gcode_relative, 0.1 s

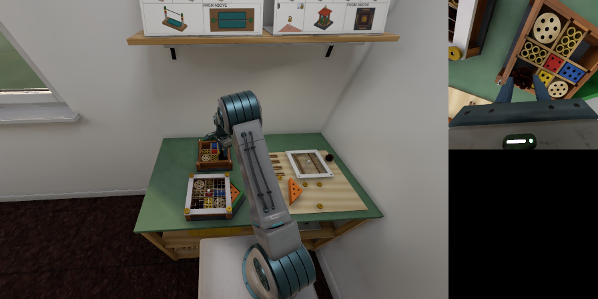R 623 107 114, -1 -1 -100, 86 51 -1, 38. Base. Camera 4 145 772, 69 -5 -72, -7 -100 0

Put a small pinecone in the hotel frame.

G91 G1 X0.1 Y-0.1 Z-5.5 A0.0 B0.0 C0.0 S27.8
